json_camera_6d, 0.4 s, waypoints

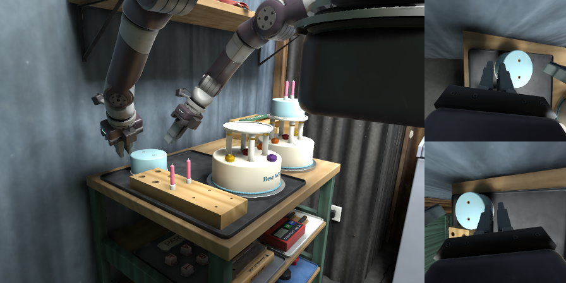R -137 -8 953, -60 76 26, 46 6 88, 15. L -250 23 817, -19 63 75, 74 -41 53, 14. Base. Camera 323, 2 -97 -25
{"right": {"position": [-0.137, -0.008, 0.953], "rotation": [-0.653, -0.652, 0.385, 0.464, 0.058, 0.884], "gripper": 0.015}, "left": {"position": [-0.250, 0.023, 0.817], "rotation": [-0.642, -0.661, 0.389, 0.742, -0.410, 0.530], "gripper": 0.014}, "base": [0.000, 0.000, 0.000]}

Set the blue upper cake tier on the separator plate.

{"right": {"position": [-0.136, -0.008, 0.952], "rotation": [-0.653, -0.652, 0.385, 0.464, 0.057, 0.884], "gripper": 0.015}, "left": {"position": [-0.249, 0.023, 0.815], "rotation": [-0.642, -0.660, 0.389, 0.742, -0.410, 0.530], "gripper": 0.014}, "base": [0.000, 0.000, 0.000]}
